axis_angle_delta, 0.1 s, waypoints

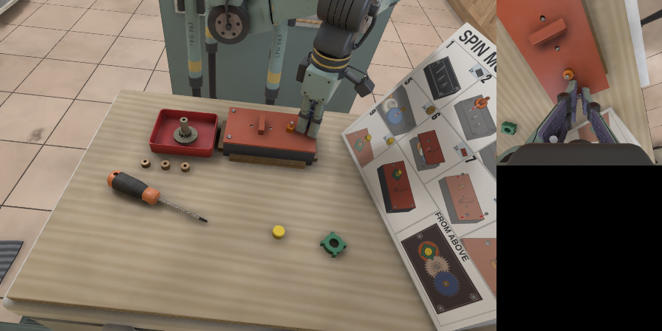R 546 227 81, 0 0 -100, -94 35 0, 7. Base. Camera 1032 135 516, -63 -3 -78, -14 99 7

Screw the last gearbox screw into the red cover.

position: -0.3 0.3 0.0; rotation: 0.00 0.00 -1.00 43.4; gripper: 0.0
base: 0.0 -0.1 0.0
